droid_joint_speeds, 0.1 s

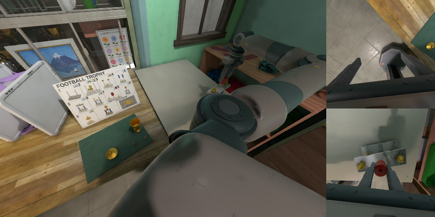R joints 89 122 -89 86 -90 90 0, 119 -848 247, 0 0 -100, -60 -80 0, 35. L joints 108 71 -83 130 -69 105 -97, 410 364 396, 0 0 -100, 37 -93 0, 128. Torso joints 847. Base. Head -55 50. Camera 96 -65 709, 37 -53 -76, -82 -57 0

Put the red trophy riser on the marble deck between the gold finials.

[0.00, 0.00, 0.00, 0.00, 0.00, 0.00, 0.00, 0.80, 0.00, 0.00, 0.00, 0.00, 0.00, 0.00, 0.00, 0.00, 0.000, 0.000, 0.000, 0.00, 0.00, 0.00]
